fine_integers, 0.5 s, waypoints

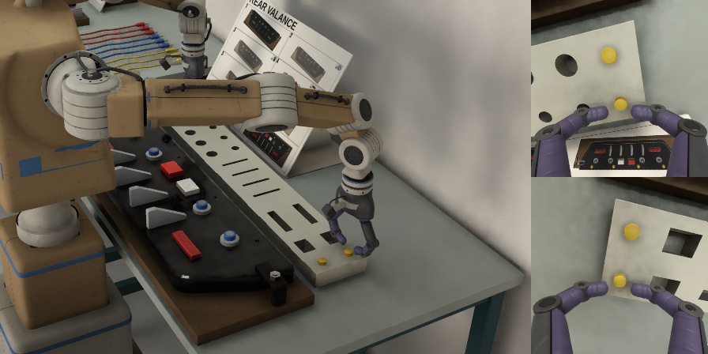R 512 -361 24, 0 0 -100, -17 99 0, 26, tips 0 -22 130, 0 21 131. L 511 357 25, 0 0 -100, 17 98 0, 26, tips 0 22 130, 0 -21 130. Base. Camera -352 -1444 1031, 44 73 -52, 87 -50 4
51226,-36081,2386,-2684,31293,72,2596,0,-2163,13030,0,2093,13075,51095,35740,2451,2736,31285,15,2601,0,2169,12972,0,-2092,13040,0,0,0

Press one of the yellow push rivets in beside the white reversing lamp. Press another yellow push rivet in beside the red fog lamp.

51042,-36200,2414,-2678,31294,66,2595,0,-2182,13041,0,2123,13088,50948,35619,2519,2729,31288,39,2602,0,2192,12967,0,-2119,13053,2,-17,0
